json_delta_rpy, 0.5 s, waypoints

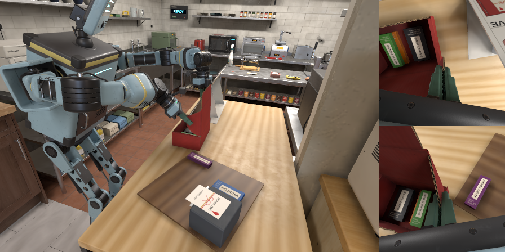R 593 -74 152, 68 20 -71, 30 -95 2, 2. L 617 161 177, 8 -2 -100, 49 87 2, 2. Base. Camera 739 -872 559, -16 87 -47, 98 20 4

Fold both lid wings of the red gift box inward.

{"right": {"position": {"x": -16.1, "y": 26.3, "z": -12.8}, "rotation": {"roll": 5.0, "pitch": -11.1, "yaw": -27.2}, "grip": 0.00}, "left": {"position": {"x": -26.5, "y": -18.3, "z": -14.6}, "rotation": {"roll": -7.4, "pitch": -9.0, "yaw": 27.0}, "grip": 0.00}, "base": {"forward": 0.2, "left": -0.5, "turn_left": 0.0}}
